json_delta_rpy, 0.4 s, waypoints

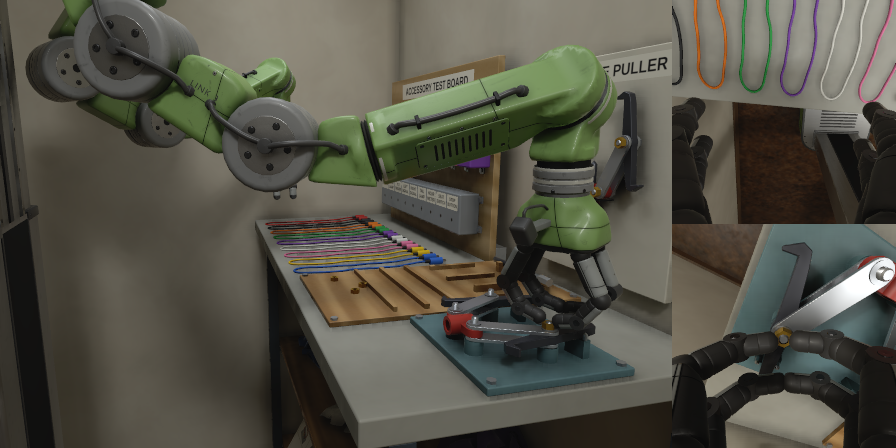R 560 -381 42, 6 3 -100, -41 91 0, 7, tips 18 -11 131, 18 12 131, -18 6 128, -18 -6 128. L 393 355 119, 0 0 -100, 0 -100 0, 126, tips 18 74 147, 18 -74 147, -18 -74 147, -18 74 147. Base. Camera 153 -828 259, 30 94 -18, 95 -31 -1

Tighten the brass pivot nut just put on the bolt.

{"right": {"position": {"x": -1.1, "y": -16.6, "z": -2.0}, "rotation": {"roll": -0.1, "pitch": 0.1, "yaw": -55.6}, "grip": 0.00, "thumb": {"thumb_x": -0.1, "thumb_y": 2.9, "thumb_z": -1.0}, "index": {"index_x": -1.0, "index_y": -5.0, "index_z": -2.5}, "middle": {"middle_x": 0.0, "middle_y": 1.6, "middle_z": 0.9}, "ring": {"ring_x": 0.0, "ring_y": -1.3, "ring_z": 0.4}}, "left": {"position": {"x": 0.3, "y": -0.1, "z": -0.2}}}
